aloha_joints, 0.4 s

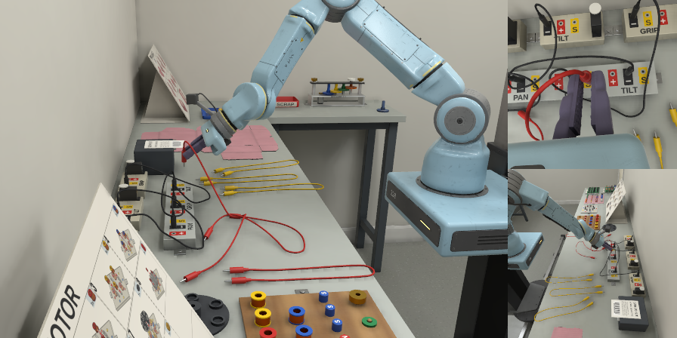R joints 34 47 38 110 37 -31 129, 696 -63 148, 79 -1 -61, 7 -99 12, 10. Torso joints 529. Base. Camera 711 1104 511, -14 -93 -33, -99 14 2
[0.590, 0.817, 0.662, 1.912, 0.639, -0.535, 2.252, 0.14, 0.529, 0.000, 0.000, 0.000]

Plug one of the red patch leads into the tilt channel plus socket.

[0.712, 1.000, 0.730, 1.873, 0.525, -0.597, 2.337, 0.01, 0.530, 0.000, 0.000, 0.000]
